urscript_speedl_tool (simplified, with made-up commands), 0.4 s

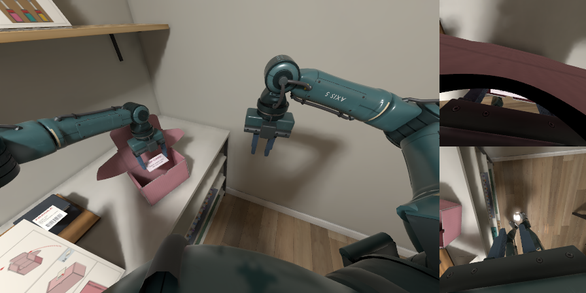R 120 294 318, -1 100 0, 97 1 -23, 27. L -265 434 412, 0 100 -2, 67 1 74, 84. Base. Head -15 41. Camera 1425, 0 66 75, 100 0 0

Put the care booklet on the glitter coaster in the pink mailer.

right: speedl(in_tool([0.000, 0.000, 0.000, 0.00, 0.00, 0.00]), a=5)
right: rq_move(192)
left: speedl(in_tool([0.008, -0.011, 0.146, -0.02, 0.01, 0.02]), a=5)
left: rq_move(115)
set_base([0.000, 0.000, 0.000])
set_head([0.00, 0.00])
